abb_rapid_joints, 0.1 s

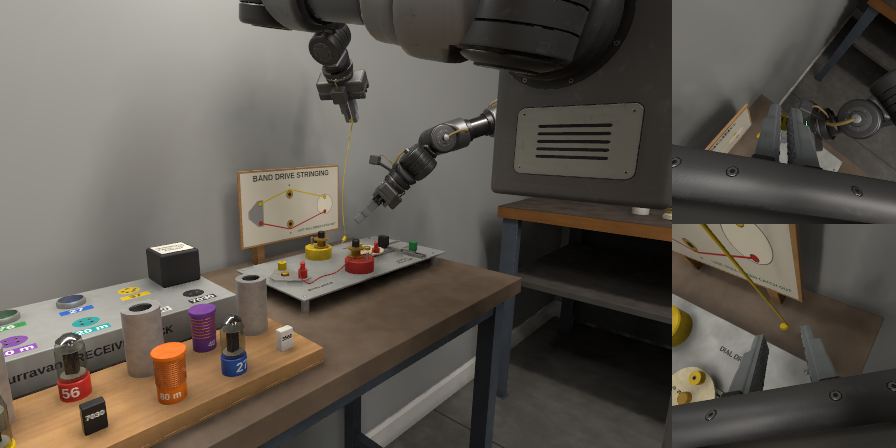R joints 81 38 -102 97 -28 -21 -82, 653 -144 93, 56 44 -70, 61 -79 0, 35. L joints 104 6 -87 72 -54 7 -80, 651 -109 354, 31 -63 -71, -89 -45 1, 9. Torso joints 777. Base. Camera -110 659 309, 71 -67 -21, -68 -73 0
T_ROB_R: MoveAbsJ [80.8,37.6,-102.1,97.0,-27.9,-21.3,-81.7], vmax, fine, tool0;
T_ROB_R: g_MoveTo 35.0;
T_ROB_L: MoveAbsJ [103.8,5.8,-86.6,72.1,-53.5,6.7,-79.8], vmax, fine, tool0;
T_ROB_L: g_MoveTo 8.6;
Set_torso [776.5];
Set_base [0.0,0.0,0.0];

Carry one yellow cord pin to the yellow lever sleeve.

T_ROB_R: MoveAbsJ [80.8,37.6,-102.1,96.9,-27.9,-21.2,-81.7], vmax, fine, tool0;
T_ROB_L: MoveAbsJ [106.8,3.2,-87.1,64.4,-54.8,11.7,-82.2], vmax, fine, tool0;
T_ROB_L: g_MoveTo 0.0;
